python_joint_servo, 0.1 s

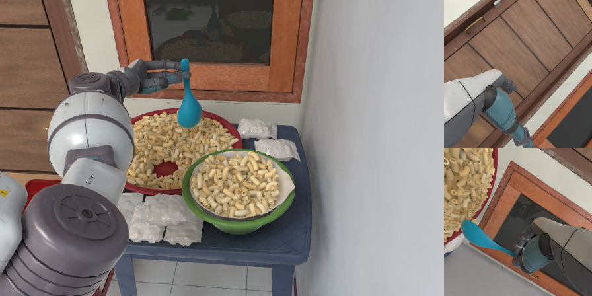R joints 25 54 -18 103 -36 -50 1, 721 -612 908, 41 -91 -5, 91 41 -4, 0, tips 22 46 153, 33 67 154, 10 65 154. L joints 17 32 -24 112 69 11 33, 637 102 896, 51 -86 -2, -83 -48 -28, 119, tips 21 13 152, 30 -130 154, 6 -130 154. Torso joints 481. Camera -153 -801 1351, 79 8 -61, 9 -100 -2
right.servo_j([0.443, 0.934, -0.307, 1.803, -0.632, -0.874, 0.014])
right.gripper.move(0.000)
right.move_thumb(0.022, 0.046, 0.153)
right.move_index(0.033, 0.067, 0.154)
right.move_middle(0.010, 0.065, 0.154)
left.servo_j([0.289, 0.562, -0.417, 1.948, 1.199, 0.186, 0.574])
left.gripper.move(0.119)
left.move_thumb(0.021, 0.013, 0.152)
left.move_index(0.030, -0.130, 0.154)
left.move_middle(0.006, -0.130, 0.154)
torso.move(0.481)

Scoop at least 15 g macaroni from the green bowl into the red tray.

right.servo_j([0.557, 0.938, -0.419, 1.772, -0.513, -0.915, -0.201])
right.move_thumb(0.026, 0.071, 0.143)
right.move_index(0.031, 0.056, 0.150)
right.move_middle(0.008, 0.052, 0.147)
left.servo_j([0.289, 0.564, -0.419, 1.948, 1.199, 0.188, 0.576])
